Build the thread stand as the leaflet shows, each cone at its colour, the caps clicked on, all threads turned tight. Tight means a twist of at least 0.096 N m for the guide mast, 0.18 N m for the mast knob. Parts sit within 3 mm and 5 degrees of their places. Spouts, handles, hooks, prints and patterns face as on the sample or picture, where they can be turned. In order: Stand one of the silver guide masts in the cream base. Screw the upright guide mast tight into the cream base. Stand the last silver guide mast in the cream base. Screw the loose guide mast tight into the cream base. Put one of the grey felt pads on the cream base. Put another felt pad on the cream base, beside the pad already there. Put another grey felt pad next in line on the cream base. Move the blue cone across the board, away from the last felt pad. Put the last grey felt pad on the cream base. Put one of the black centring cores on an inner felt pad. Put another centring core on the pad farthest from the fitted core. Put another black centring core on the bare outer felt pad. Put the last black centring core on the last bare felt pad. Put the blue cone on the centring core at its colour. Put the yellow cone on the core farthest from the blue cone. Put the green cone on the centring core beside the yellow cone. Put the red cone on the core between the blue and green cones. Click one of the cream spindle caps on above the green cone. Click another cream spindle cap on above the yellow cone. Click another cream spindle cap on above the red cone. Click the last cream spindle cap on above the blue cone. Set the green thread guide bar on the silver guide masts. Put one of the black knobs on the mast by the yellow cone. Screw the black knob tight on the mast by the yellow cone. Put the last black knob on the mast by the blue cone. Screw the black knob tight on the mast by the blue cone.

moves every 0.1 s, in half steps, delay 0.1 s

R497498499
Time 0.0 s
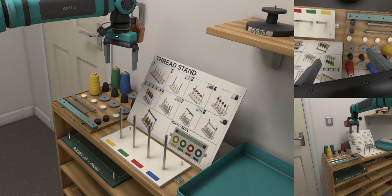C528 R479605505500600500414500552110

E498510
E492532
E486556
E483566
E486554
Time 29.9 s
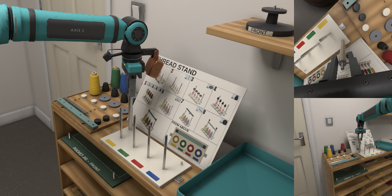C528 R490626490500600500462500593025

R498496499503370499500
R499498499503370500500
R497498499500370500500
R497498499500372500500
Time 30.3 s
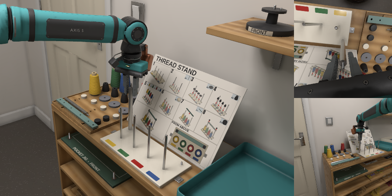C528 R490626489500600500408500539025

R498496500500372500500
R498496500500372500500
R498498500500370500500
R496498499500370500500
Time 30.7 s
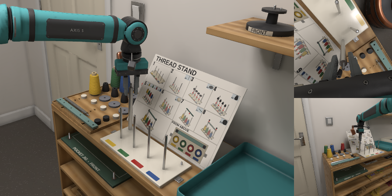C528 R490626489500600500407500463025

R498498499500378500500
R497496500500414500500
hold
hold
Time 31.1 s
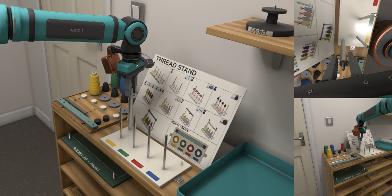C528 R490626489500600500455500411025

R497498499500498500482
hold
hold
hold
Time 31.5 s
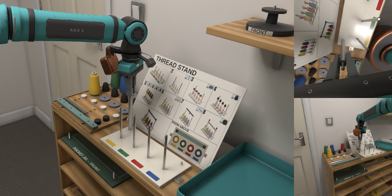C528 R489626489500600500460500408015

R497498499500508500500
R498498501500544500500
R498498501500586500500
R497498499500616500500
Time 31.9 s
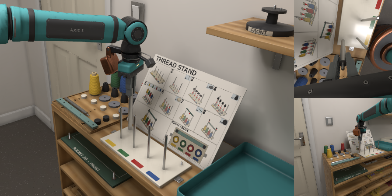C528 R489626489500600500454500411015

R497498500500628500500
R497498500500630500500
R497498501500630500500
R498498499500628500500
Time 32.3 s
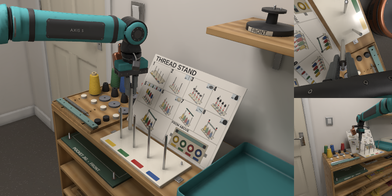C528 R489626489500600500406500465015

R498498500500628500500
R498498500500628500500
R498498500500630500500
R497498499500630500500
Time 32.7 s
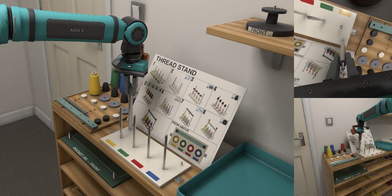C528 R489626489500600500409500541015

R497498500500630500500
R497498500500628500500
R497498501500628500500
R497498501500630500500
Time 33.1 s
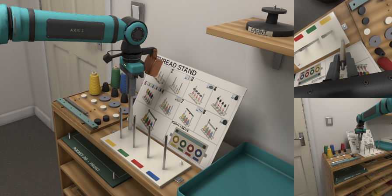C528 R490626489500600500465500594015

R498498500500630500500
R498498500500630500500
R498498500500628500500
R498498501500628500500
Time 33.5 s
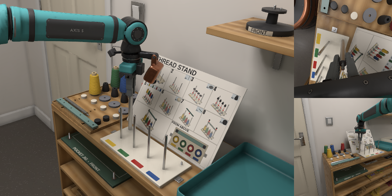C528 R490626489500600500541500591015

R497498500500628500500
R497498500500630500500
R497498501500630500500
R497498501500630500500
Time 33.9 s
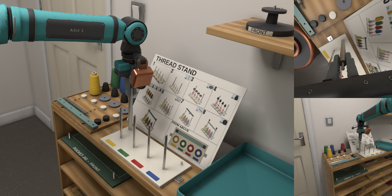C528 R489626489500600500593500536015

R498498500500630500500
R498498500500628500500
R498498500500622500500
R498498501500586500500
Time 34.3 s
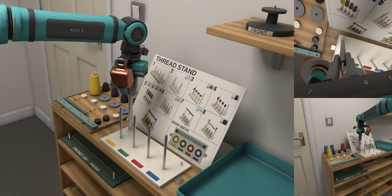C528 R489626489500600500591500459015

hold
hold
hold
hold
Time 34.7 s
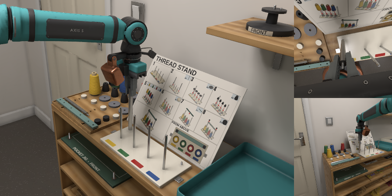C528 R489626489500600500570500428015

R497498500500500500500
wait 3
R497498500500498500510
hold
hold
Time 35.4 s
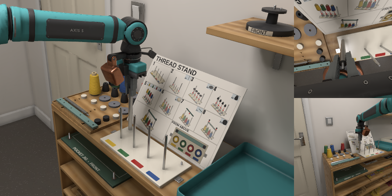C528 R489626489500600500569500428025

hold
R499496499500484500500
R499496499500444500500
R497498500500404500500
